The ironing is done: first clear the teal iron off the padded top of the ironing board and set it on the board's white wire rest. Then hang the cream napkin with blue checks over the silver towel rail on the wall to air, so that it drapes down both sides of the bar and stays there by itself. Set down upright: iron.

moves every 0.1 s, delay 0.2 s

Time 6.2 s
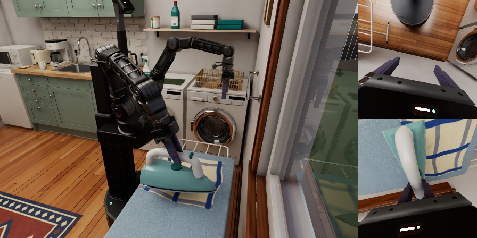C526 R501622409539591487531501595029e424543483 L571620574500600500529500596110e492546604

R515495553
R515495553
R515495553
R515495553
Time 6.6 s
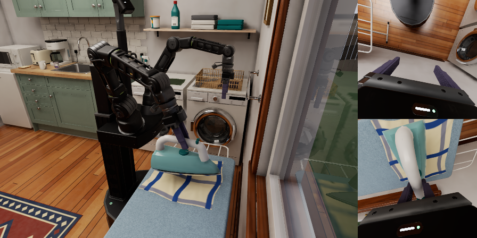C526 R508622432539591487530501595029e414541489 L571620574500600500529500596110e492546604

R515495553
R515495553
R515495553
R515495553
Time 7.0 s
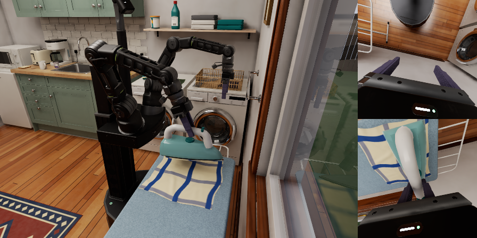C526 R515621455539591487530501595029e411541492 L571620574500600500529500596110e492546604

R515495553
R515496552
R515496552
R513502548
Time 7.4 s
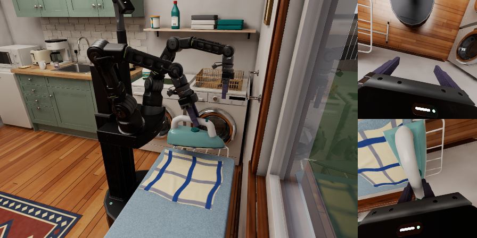C526 R522621478539591487530501595029e413540492 L571620574500600500529500596110e492546604

R511510541
R506521525
R501527510
R497522501
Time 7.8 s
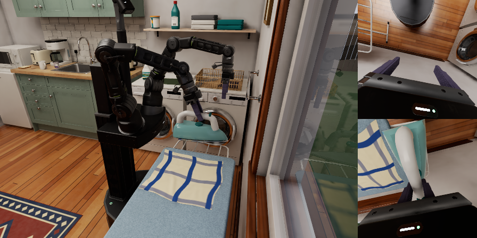C526 R529625498540591487530500595029e420540492 L571620574500600500529500596110e492546604

R497512500
R498503500
R498498500
hold
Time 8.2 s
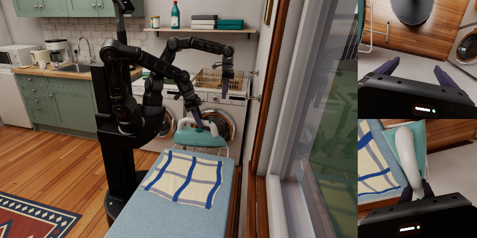C526 R529635499539591488530500595029e425540491 L571620574500600500529500596110e492546604

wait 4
R499496500
hold
hold
hold
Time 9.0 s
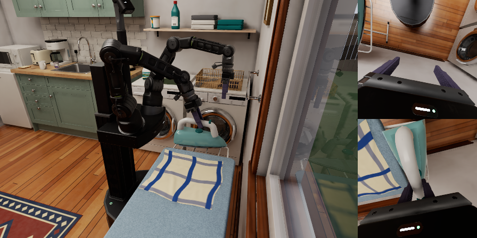C526 R529635498539591488530500595029e426540491 L571620574500600500529500596110e492546604

R498501501
R498507501
R498509502
R499507502
